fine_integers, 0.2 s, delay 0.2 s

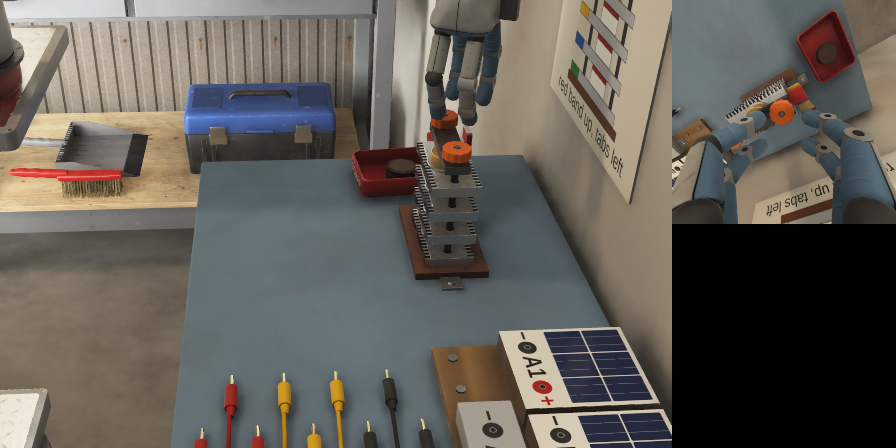R 845 -155 1019, 1 -1 -100, 46 89 0, 40, tips 18 -28 146, 18 28 147, -18 28 147, -18 -28 146. Camera 630 -1082 1455, 7 84 -54, 100 -7 1
84488,-15514,101941,7452,30445,-53,3955,1814,-2773,14642,1842,2782,14692,-1842,2757,14679,-1842,-2759,14645

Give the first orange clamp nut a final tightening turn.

84506,-15494,100169,5051,30938,-14,3934,1795,-2794,14644,1842,2771,14698,-1842,2722,14679,-1842,-2705,14595
